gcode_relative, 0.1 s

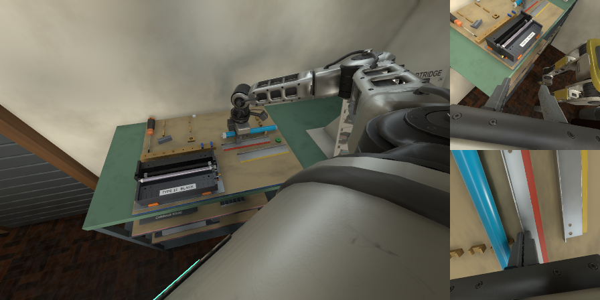R 409 -354 23, 0 0 -100, -91 42 0, 1. L 340 236 233, 0 -71 -70, -100 0 0, 50. Base. Head -38 51. Camera 100 -46 497, 50 -38 -78, -61 -79 0

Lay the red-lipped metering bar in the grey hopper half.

T1 G91 G1 X-0.1 Y0.4 Z4.7 A0.0 B0.0 C0.0 S0.0
